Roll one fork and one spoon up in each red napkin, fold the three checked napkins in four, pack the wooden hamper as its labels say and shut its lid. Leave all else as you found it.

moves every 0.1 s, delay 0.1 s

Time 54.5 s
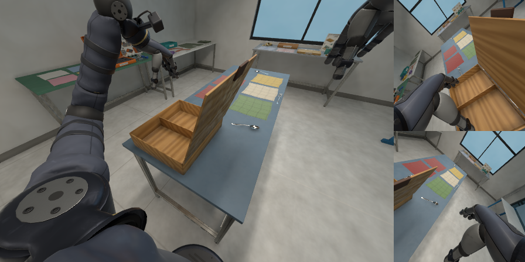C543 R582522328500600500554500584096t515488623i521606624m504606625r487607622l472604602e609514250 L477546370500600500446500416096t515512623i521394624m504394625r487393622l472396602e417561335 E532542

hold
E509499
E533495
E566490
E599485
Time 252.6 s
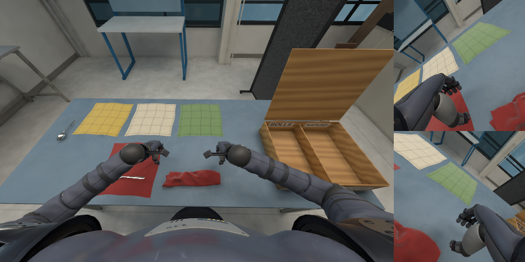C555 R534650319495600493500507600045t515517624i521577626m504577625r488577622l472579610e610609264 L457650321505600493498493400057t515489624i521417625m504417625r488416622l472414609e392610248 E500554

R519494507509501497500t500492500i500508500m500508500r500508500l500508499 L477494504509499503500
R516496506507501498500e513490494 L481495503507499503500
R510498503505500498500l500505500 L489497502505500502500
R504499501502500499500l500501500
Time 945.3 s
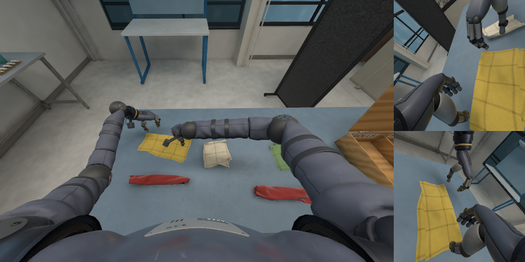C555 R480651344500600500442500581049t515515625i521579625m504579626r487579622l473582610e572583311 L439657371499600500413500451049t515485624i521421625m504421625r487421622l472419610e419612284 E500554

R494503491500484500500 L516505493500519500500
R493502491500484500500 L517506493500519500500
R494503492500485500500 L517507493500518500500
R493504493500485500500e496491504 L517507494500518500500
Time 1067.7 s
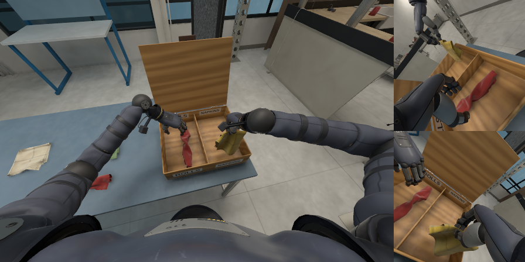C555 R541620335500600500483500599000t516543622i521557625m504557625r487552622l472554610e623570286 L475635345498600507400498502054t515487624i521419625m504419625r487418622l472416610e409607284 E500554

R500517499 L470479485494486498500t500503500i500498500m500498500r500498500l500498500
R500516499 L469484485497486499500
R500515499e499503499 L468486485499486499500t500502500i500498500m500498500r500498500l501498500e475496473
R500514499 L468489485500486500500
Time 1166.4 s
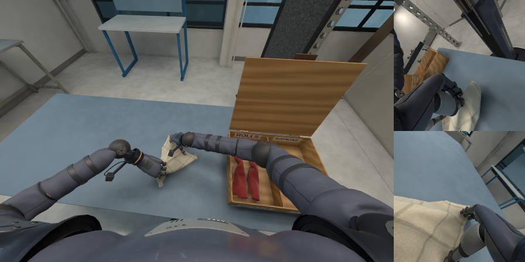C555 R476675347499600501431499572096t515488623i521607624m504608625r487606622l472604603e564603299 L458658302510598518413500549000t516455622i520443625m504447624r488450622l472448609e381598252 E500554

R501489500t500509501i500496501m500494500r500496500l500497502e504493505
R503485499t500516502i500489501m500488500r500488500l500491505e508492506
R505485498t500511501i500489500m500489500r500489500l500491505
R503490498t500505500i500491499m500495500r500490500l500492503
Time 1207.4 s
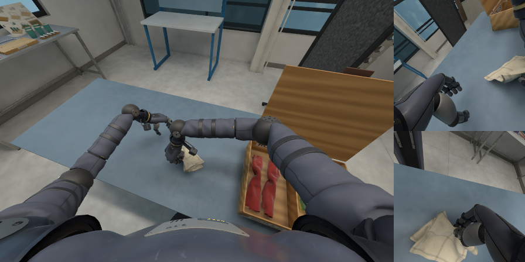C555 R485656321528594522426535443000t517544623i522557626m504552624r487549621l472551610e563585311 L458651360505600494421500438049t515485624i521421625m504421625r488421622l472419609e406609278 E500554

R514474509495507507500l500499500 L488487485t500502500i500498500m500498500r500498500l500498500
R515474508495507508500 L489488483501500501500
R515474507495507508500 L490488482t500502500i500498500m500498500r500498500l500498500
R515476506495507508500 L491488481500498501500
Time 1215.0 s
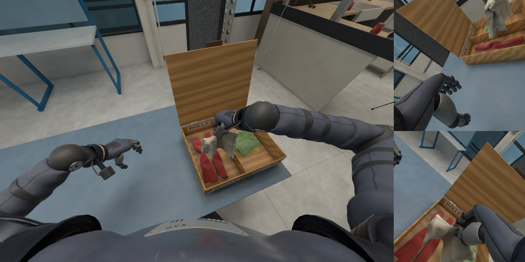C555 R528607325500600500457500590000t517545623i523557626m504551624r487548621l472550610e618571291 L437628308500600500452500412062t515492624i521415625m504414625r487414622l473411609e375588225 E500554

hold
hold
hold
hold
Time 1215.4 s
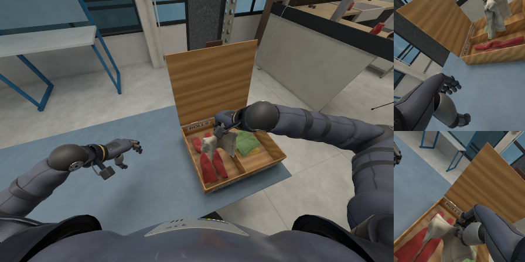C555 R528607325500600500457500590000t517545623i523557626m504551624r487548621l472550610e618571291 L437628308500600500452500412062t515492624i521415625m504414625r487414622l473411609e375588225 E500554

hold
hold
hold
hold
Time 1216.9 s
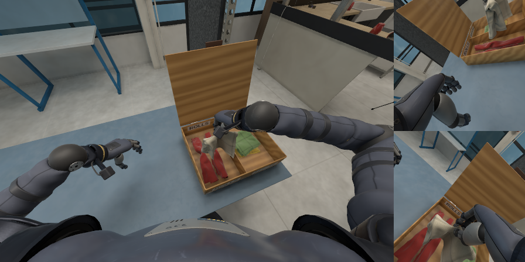C555 R528607325500600500457500590000t517545623i523557626m504551624r487548621l472550610e618571291 L437628308500600500452500412062t515492624i521415625m504414625r487414622l473411609e375588225 E500554

R510500500t501519491
R513500500m500496498
R514500500t500518492i497484494
R514500500
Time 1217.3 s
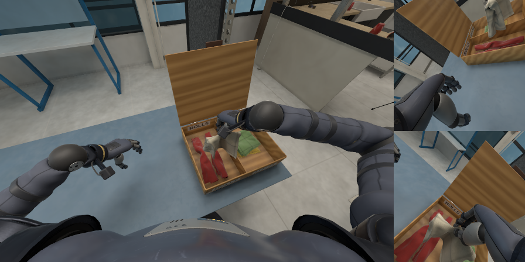C555 R530607325500600500457500590000t517545623i523557626m504551624r487548621l472550610e621570288 L437628308500600500452500412062t515492624i521415625m504414625r487414622l473411609e376588225 E500554

R515500501500501500500
R516500501
R516500501
R517500501
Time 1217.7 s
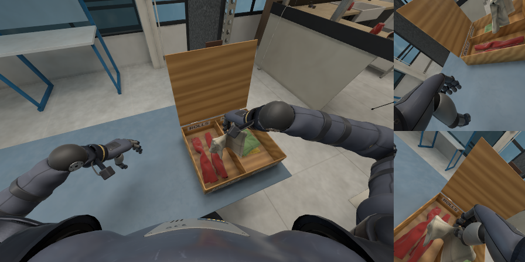C555 R538607325500600500458500591000t517545623i523557627m504551624r487548621l472550610e626569282 L437628308500600500452500412062t515492624i521415625m504414625r487414622l473411609e376588225 E500554

R518500501500501500500
R519500501
R519500501
R519501502499501500500
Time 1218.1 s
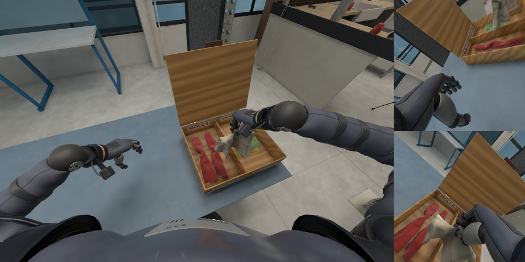C555 R545607325500600501458499591000t517545623i523557627m504551624r487548621l472550610e631566275 L437628308500600500452500412062t515492624i521415625m504414625r487414622l473411609e375588225 E500554

R520501502
R521500502
R521500502
R520501502500501500500
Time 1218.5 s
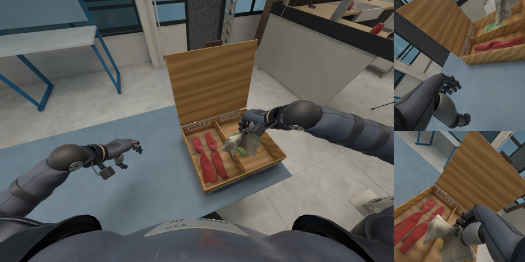C555 R554607326500600500459500591000t517545623i523557627m504551624r487548621l472550610e636563266 L437628308500600500452500412062t515492624i521415625m504414625r487414622l473411609e375588225 E500554

R521501502
R521501502500501500500
R522501502
R522501502
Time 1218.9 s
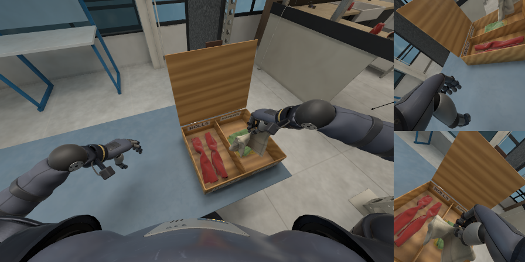C555 R563607327500600500460500592000t517545623i523557627m504551624r487548621l472550610e639559258 L437628308500600500452500412062t515492624i521415625m504414625r487414622l473411609e375588225 E500554

R522501503500501500500
R524503503
R526506504
R526509504
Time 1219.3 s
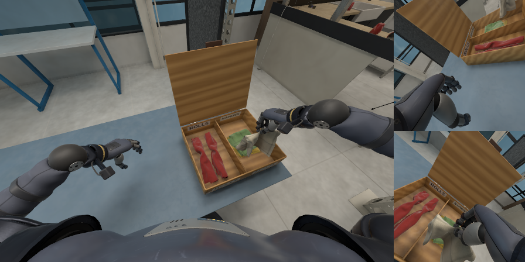C555 R573608328500600500461500592000t517545623i523557627m504551624r487548621l472550610e641556251 L437628308500600500452500412062t515492624i521415625m504414625r487414622l473411609e375588225 E500554

R524512504
R520514503
R515515502
R508518502
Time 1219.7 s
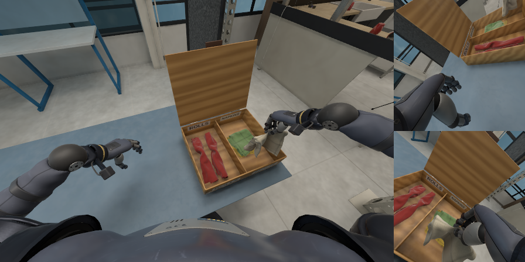C555 R583613330500600500461500592000t517545623i523557627m504551624r487548621l472550610e642553245 L437628308500600500452500412062t515492624i521415625m504414625r487414622l473411609e375588225 E500554

R504521502499500499500
R502524502498500499500
R501526502498500499500
R500526503498500498500
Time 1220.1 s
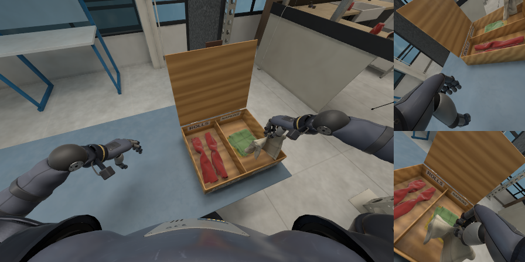C555 R585622330500600498461502592000t517545623i523557627m504551624r487548621l472550610e642555246 L437628308500600500452500412062t515492624i521415625m504414625r487414622l473411609e375588225 E500554

R498525503496500498500
R497523507495500498500
R495521512494500497500e493513524
R494519515493500497500
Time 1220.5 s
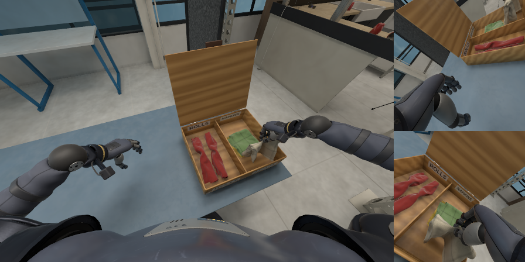C555 R585633332503600493461508592000t517545623i523557627m504551624r487548621l472550610e640561252 L437628308500600500452500412062t515492624i521415625m504414625r487414622l473411609e375588225 E500554

R493516517493500497500
R492514518493500496500
R491512519493500496500
R491511520493500497500
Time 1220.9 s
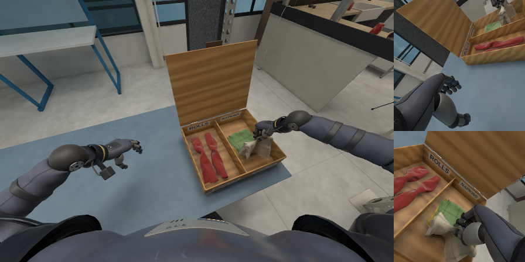C555 R583640338506598483462518591000t517545623i523557627m504551624r487548621l472550610e636567264 L437628308500600500452500412062t515492624i521415625m504414625r487414622l473411609e375589224 E500554

R490511520494500497500
R491512519494500497500
R491512517494500497500
R492513516495500497500
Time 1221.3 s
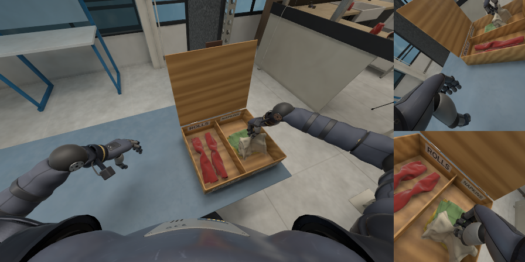C555 R579646347512595472463530588000t517545623i523557627m504551624r487548621l472550610e628573276 L437628308500600500452500412062t515492624i521415625m504414625r487414622l473411609e376589225 E500554

R492514515495500497500
R492514514495500498500
R492513514495500498500
R492513513496500498500
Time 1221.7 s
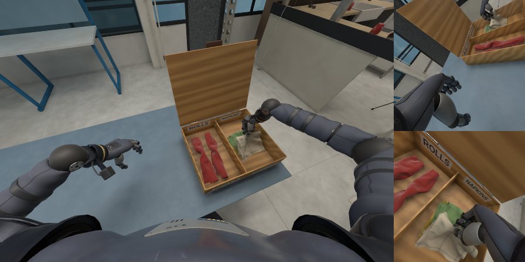C555 R575651353515592464464539585000t517545623i523557627m504551624r487548621l472550610e620577286 L437628308500600500452500412062t515492624i521415625m504414625r487414622l473411609e375589225 E500554

R492512513496500498500
R493511513496500498500
R493511513497500498500
R494510512498500498500
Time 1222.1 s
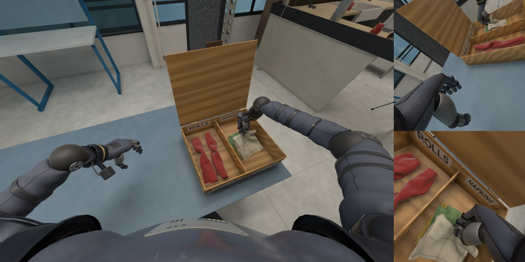C555 R572657359517589457465546582000t517545623i523557627m504551624r487548621l472550610e611580293 L437628308500600500452500412062t515492624i521415625m504414625r487414622l473411609e375589225 E500554

R494509511498500499500
R494509511498500499500
R494509511498500499500
R494508511499500499500
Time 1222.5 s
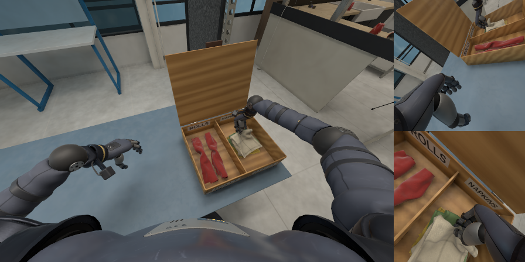C555 R570661364519587454466550580000t517545623i523557627m504551624r487548621l472550610e603583299 L437628308500600500452500412062t515492624i521415625m504414625r487414622l473411609e375589225 E500554

R494507511499500499500
R495506510499500499500
R496505508499500499500
R498503504499500499500
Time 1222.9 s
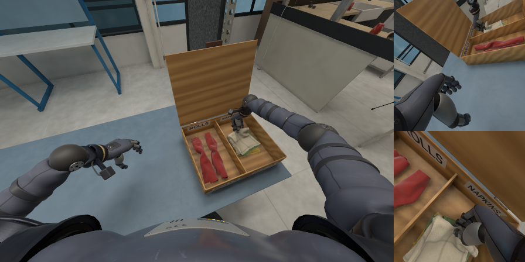C555 R567664368520585452467552579000t517545623i523557627m504551624r487548621l472550610e595584303 L437628308500600500452500412062t515492624i521415625m504414625r487414622l473411609e376589225 E500554

R499501501
hold
hold
hold
hold
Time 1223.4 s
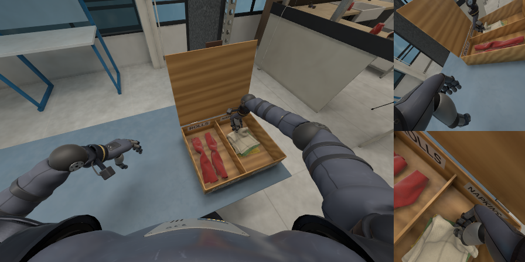C555 R567665369521585451467553578000t517545623i523557627m504551624r487548621l472550610e592584304 L437628308500600500452500412062t515492624i521415625m504414625r487414622l473411609e376589225 E500554

hold
R501500500
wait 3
R499501504502500501500
R497503507504500502500t501517492
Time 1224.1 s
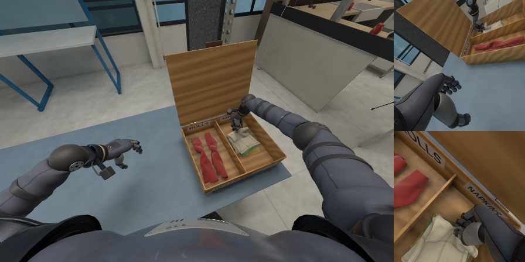C555 R567665369521585451467553578000t517545623i523557627m504551624r487548621l472550610e592584304 L437628308500600500452500412062t515492624i521415625m504414625r487414622l473411609e375589225 E500554

R497502506504500502500t500511495i497488495m501499499r500503501l500502500
R498500504504500502500t499500499i498495497m501503500r500507501l499507500
R499497504506500503500t498485501i499507499m500513501r500516500l500513500e511497497
R499495504508500504500t498490502i499501499m500506501r500508500l500507500
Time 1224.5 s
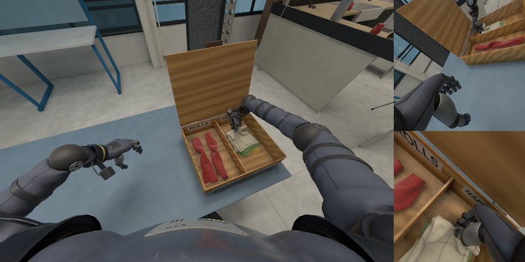C555 R566666372518588457466547581000t516543623i521557626m504554624r487553622l472555610e593585304 L437628308500600500452500412062t515492624i521415625m504414625r487414622l473411609e376589224 E500554

R499490503511500504500t499484502i500510500m500511501r500509499l501510500
R500485501512500505500t500494500i500504500m500504500r500504500l501506500
R501480497514500506500t500490500i500510500m500510500r500511500l500511500
R501477493514500507500t500498500i500502500m500502500r500504500l500504500
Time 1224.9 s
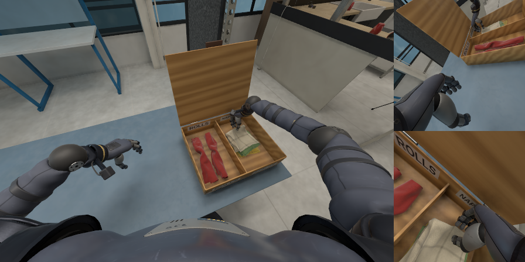C555 R565661374512595472463530588022t515528624i521565625m504565625r487564621l473567610e602583299 L437628308500600500452500412062t515492624i521415625m504414625r487414622l473411609e375588225 E500554

R502473488514500507500t500494500i500506500m500506500r500507500l500507499
R503470485513500506500t500497500i500503500m500503500r500503500l500503499
R503468478511500505500t500495500i500505500m500505500r500505500l500505500
R503466474510500505500
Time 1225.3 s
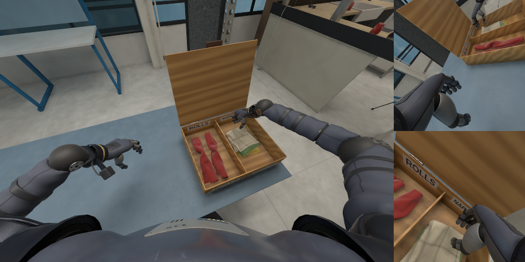C555 R566649369504600493461508592034t515523624i521571625m504572625r487572622l472574609e617580288 L437628308500600500452500412062t515492624i521415625m504414625r487414622l473411609e375589225 E500554

R503468469506500503500
R501471466
R499477466e518483480
R499483468
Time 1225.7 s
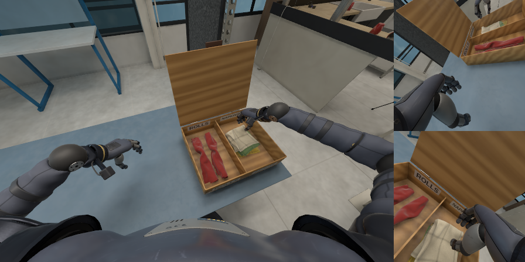C555 R566635356500600501461499592039t515520624i521574625m504574625r487575621l472576609e628575276 L437628308500600500452500412062t515492624i521415625m504414625r487414622l473411609e375588225 E500554

R499490480
hold
R500500500
hold
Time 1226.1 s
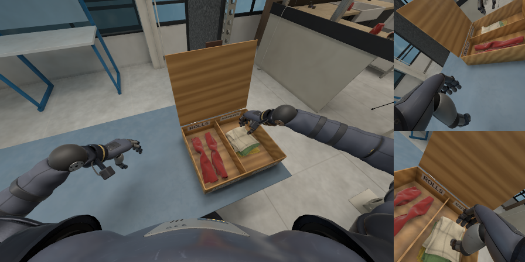C555 R566632349500600500461500592039t515520624i521574625m504574625r487575621l472576609e632571271 L437628308500600500452500412062t515492624i521415625m504414625r487414622l473411609e375588225 E500554

hold
hold
R503499494t500499500 L502494504500498498500
R506498489501500501500t500498500i500501500m500501500r500501500l500501500 L503487510499496496500l500501500
